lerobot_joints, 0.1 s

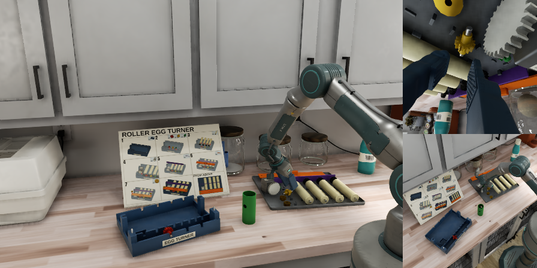R joints 4 52 92 125 -43 -47, 648 -187 56, 7 -56 -82, 99 -3 10, 30. Torso joints 416. Base. Camera -284 816 648, 83 -50 -26, -52 -85 -2
{"j1.pos": 4.5, "j2.pos": 52.3, "j3.pos": 91.6, "j4.pos": 125.3, "j5.pos": -42.9, "j6.pos": -47.3, "grip.pos": 33, "t1.pos": 415.8, "forward.pos": 0.0, "left.pos": 0.0, "turn_left.pos": 0.0}

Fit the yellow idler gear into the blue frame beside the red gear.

{"j1.pos": 4.5, "j2.pos": 52.5, "j3.pos": 91.5, "j4.pos": 125.2, "j5.pos": -42.8, "j6.pos": -47.1, "grip.pos": 33, "t1.pos": 415.8, "forward.pos": 0.1, "left.pos": -0.1, "turn_left.pos": 0.0}
